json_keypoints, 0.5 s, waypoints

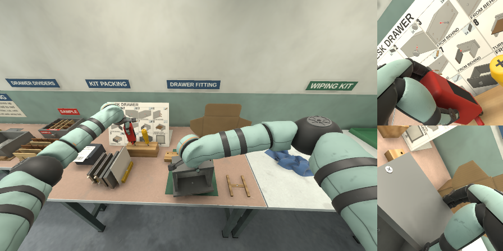R 466 -12 192, 2 -22 -98, 99 13 -1, 74, tips 8 -3 105, 18 84 105, 3 84 105. L 680 363 184, 1 0 -100, -96 -28 -1, 36, tips 12 -15 104, 17 -63 105, 3 -64 105. Base. Camera 123 4 632, 81 3 -59, 3 -100 0
{"right": {"points": [463.6, 13.6, 309.5, 419.7, -18.3, 192.6, 513.0, -6.3, 192.1], "thumb": [8.4, -2.7, 104.5], "index": [18.0, 83.5, 105.3], "middle": [3.3, 84.4, 105.3]}, "left": {"points": [679.3, 362.7, 304.1, 653.5, 355.1, 183.9, 707.0, 370.5, 184.4], "thumb": [12.4, -15.1, 104.3], "index": [16.7, -63.0, 105.1], "middle": [3.3, -63.8, 105.1]}, "base": [0.0, 0.0, 0.000]}

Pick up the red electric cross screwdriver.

{"right": {"points": [464.0, 13.3, 301.4, 427.0, -18.0, 184.7, 505.4, -7.9, 183.9], "thumb": [16.0, 48.6, 97.0], "index": [17.1, 48.4, 104.6], "middle": [3.7, 64.7, 104.4]}, "left": {"points": [680.2, 361.9, 329.2, 661.5, 356.5, 209.0, 700.6, 367.7, 209.3], "thumb": [18.1, -60.3, 82.5], "index": [16.9, -31.6, 93.0], "middle": [4.3, -45.7, 99.1]}, "base": [0.0, -0.1, -0.001]}
